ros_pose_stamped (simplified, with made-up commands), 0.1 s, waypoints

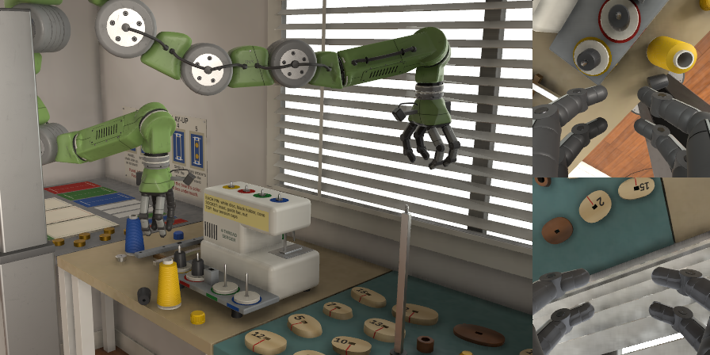R 641 -528 333, 11 0 -99, 34 94 4, 54, tips 18 -35 135, 18 35 134, -18 34 134, -18 -35 135. L 229 -62 161, 0 1 -100, -79 -62 -1, 28, tips 18 23 147, 18 -21 147, -18 -22 146, -18 22 147. Base. Camera -566 -1278 606, 67 71 -22, 73 -68 1
right_pose: {position: {x: 0.6411, y: -0.5276, z: 0.3330}, orientation: {x: 0.174, y: 0.983, z: 0.010, w: 0.052}}
right_gripper: {position: 0.0536}
right_thumb: {thumb_x: 0.0185, thumb_y: -0.0350, thumb_z: 0.1346}
right_index: {index_x: 0.0184, index_y: 0.0346, index_z: 0.1342}
right_middle: {middle_x: -0.0184, middle_y: 0.0342, middle_z: 0.1341}
right_ring: {ring_x: -0.0184, ring_y: -0.0346, ring_z: 0.1348}
left_pose: {position: {x: 0.2288, y: -0.0619, z: 0.1608}, orientation: {x: -0.899, y: 0.438, z: -0.001, w: 0.004}}
left_gripper: {position: 0.0283}
left_thumb: {thumb_x: 0.0181, thumb_y: 0.0229, thumb_z: 0.1470}
left_index: {index_x: 0.0184, index_y: -0.0214, index_z: 0.1466}
left_middle: {middle_x: -0.0184, middle_y: -0.0218, middle_z: 0.1464}
left_ring: {ring_x: -0.0184, ring_y: 0.0217, ring_z: 0.1466}
base: {forward: 0.0000, left: 0.0000, turn_left: 0.000}

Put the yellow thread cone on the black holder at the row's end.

right_pose: {position: {x: 0.6423, y: -0.5275, z: 0.3328}, orientation: {x: 0.170, y: 0.984, z: 0.010, w: 0.053}}
right_gripper: {position: 0.0528}
right_index: {index_x: 0.0184, index_y: 0.0351, index_z: 0.1349}
right_middle: {middle_x: -0.0184, middle_y: 0.0341, middle_z: 0.1342}
right_ring: {ring_x: -0.0184, ring_y: -0.0344, ring_z: 0.1348}
left_pose: {position: {x: 0.2220, y: -0.0891, z: 0.1682}, orientation: {x: -0.906, y: 0.424, z: 0.002, w: 0.000}}
left_gripper: {position: 0.0423}
left_thumb: {thumb_x: 0.0181, thumb_y: 0.0291, thumb_z: 0.1470}
left_index: {index_x: 0.0184, index_y: -0.0298, index_z: 0.1465}
left_middle: {middle_x: -0.0184, middle_y: -0.0298, middle_z: 0.1463}
left_ring: {ring_x: -0.0184, ring_y: 0.0298, ring_z: 0.1465}
base: {forward: -0.0003, left: 0.0000, turn_left: 0.000}
